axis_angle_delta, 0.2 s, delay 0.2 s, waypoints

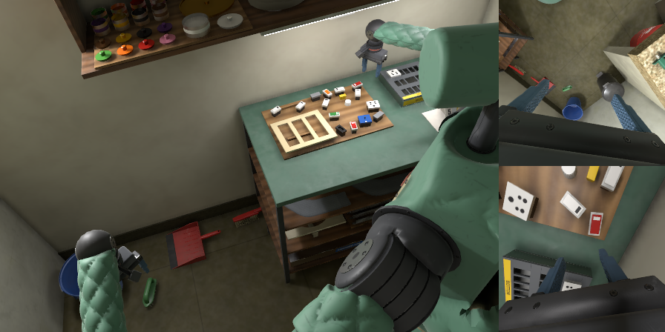R 660 -855 926, 0 -1 -100, 100 -8 0, 59. L 649 499 1094, 0 0 -100, 0 100 0, 110. Base. Camera 16 539 2076, 49 -43 -76, -76 -64 -12

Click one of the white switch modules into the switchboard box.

right position: 6.2 10.1 -0.1; rotation: 0.00 0.01 1.00 35.1
left position: 0.0 -0.1 0.0; rotation: -0.33 -0.94 -0.01 0.1
base: 0.0 0.0 0.0
